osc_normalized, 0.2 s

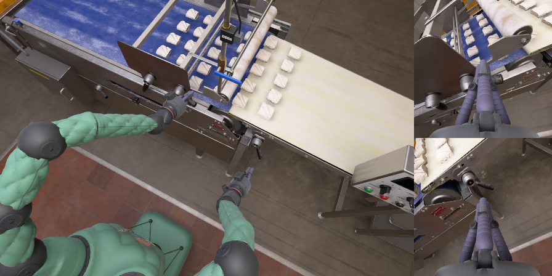R 657 -322 926, 87 -16 -47, -17 -99 2, 2. L 801 60 1093, 93 -10 -35, -9 -99 4, 2. Camera 350 -240 1919, 33 16 -93, 46 -89 1

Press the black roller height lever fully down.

[0.118, 0.008, -0.256, -0.020, -0.122, -0.030, 1.00, 0.036, -0.017, -0.182, 0.023, 0.008, 0.070, 1.00]
